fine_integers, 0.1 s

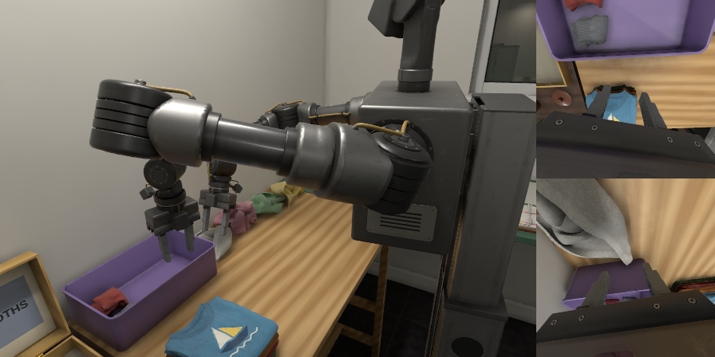R 590 -33 106, 2 36 -93, -100 7 0, 58. L 523 225 202, 0 0 -100, -44 -90 0, 51. Base. Camera 37 791 662, 37 -85 -37, -92 -38 -4
58990,-3334,10622,-19431,20876,3633,5802,52310,22478,20205,30617,-7030,39,5054,0,0,0

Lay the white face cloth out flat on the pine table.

58768,-1773,7156,-18487,20591,4463,5502,52326,22451,20186,30620,-7030,34,5054,-2,0,-1
